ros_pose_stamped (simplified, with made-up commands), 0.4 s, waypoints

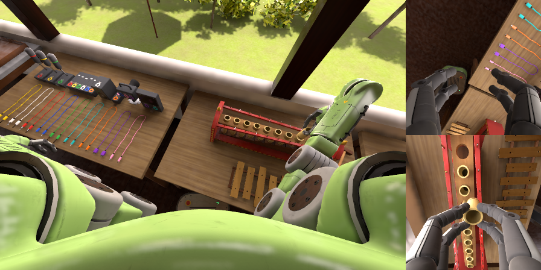R 433 -508 312, 0 0 -100, -95 33 0, 12, tips 19 -13 146, 18 14 145, -18 14 146, -18 -14 145. L 260 599 387, 0 0 -100, 99 15 0, 64, tips 18 40 147, 18 -39 146, -18 -39 146, -18 40 146. Base. Head 0 63. Camera 96 0 924, 45 0 -89, 0 -100 0
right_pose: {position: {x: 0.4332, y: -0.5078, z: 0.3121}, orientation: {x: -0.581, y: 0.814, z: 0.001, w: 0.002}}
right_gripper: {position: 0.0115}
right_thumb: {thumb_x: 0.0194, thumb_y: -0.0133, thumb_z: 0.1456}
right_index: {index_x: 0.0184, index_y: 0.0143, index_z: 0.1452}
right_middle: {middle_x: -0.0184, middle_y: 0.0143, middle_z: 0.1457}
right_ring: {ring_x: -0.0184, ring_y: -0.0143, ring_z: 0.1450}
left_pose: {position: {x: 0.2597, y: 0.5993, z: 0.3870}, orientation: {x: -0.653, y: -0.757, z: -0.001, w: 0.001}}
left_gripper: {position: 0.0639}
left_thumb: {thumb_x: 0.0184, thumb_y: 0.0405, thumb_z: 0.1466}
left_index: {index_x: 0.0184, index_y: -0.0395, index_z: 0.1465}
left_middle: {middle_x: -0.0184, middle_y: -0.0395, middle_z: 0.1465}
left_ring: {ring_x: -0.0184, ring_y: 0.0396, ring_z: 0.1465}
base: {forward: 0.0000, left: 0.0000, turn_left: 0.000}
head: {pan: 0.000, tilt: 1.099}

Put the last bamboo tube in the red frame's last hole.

right_pose: {position: {x: 0.3606, y: -0.6397, z: 0.3026}, orientation: {x: -0.580, y: 0.814, z: -0.002, w: -0.001}}
right_gripper: {position: 0.0000}
right_thumb: {thumb_x: 0.0177, thumb_y: 0.0079, thumb_z: 0.1354}
right_index: {index_x: 0.0204, index_y: -0.0157, index_z: 0.1292}
right_middle: {middle_x: -0.0164, middle_y: -0.0157, middle_z: 0.1296}
right_ring: {ring_x: -0.0164, ring_y: 0.0148, ring_z: 0.1300}
left_pose: {position: {x: 0.2596, y: 0.5986, z: 0.3874}, orientation: {x: -0.653, y: -0.757, z: -0.002, w: 0.002}}
left_gripper: {position: 0.0641}
left_thumb: {thumb_x: 0.0184, thumb_y: 0.0409, thumb_z: 0.1468}
left_index: {index_x: 0.0184, index_y: -0.0395, index_z: 0.1469}
left_middle: {middle_x: -0.0184, middle_y: -0.0395, middle_z: 0.1469}
left_ring: {ring_x: -0.0184, ring_y: 0.0396, ring_z: 0.1469}
